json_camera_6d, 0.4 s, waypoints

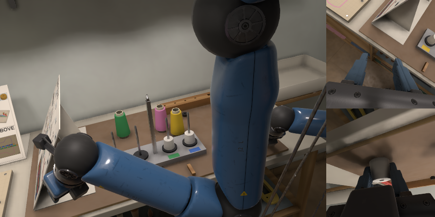R 348 113 1046, 1 37 93, -99 14 -5, 38. L -228 189 680, -35 48 80, 72 -41 56, 52. Base. Camera 694, -10 -86 -51
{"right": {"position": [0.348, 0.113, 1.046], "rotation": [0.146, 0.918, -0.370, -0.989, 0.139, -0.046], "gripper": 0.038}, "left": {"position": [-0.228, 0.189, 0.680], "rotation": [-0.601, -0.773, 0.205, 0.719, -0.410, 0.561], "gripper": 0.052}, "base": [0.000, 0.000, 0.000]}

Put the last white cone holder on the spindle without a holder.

{"right": {"position": [0.342, 0.092, 1.033], "rotation": [0.147, 0.917, -0.371, -0.989, 0.140, -0.044], "gripper": 0.000}, "left": {"position": [-0.228, 0.189, 0.680], "rotation": [-0.601, -0.773, 0.205, 0.719, -0.410, 0.561], "gripper": 0.052}, "base": [0.000, 0.000, 0.000]}
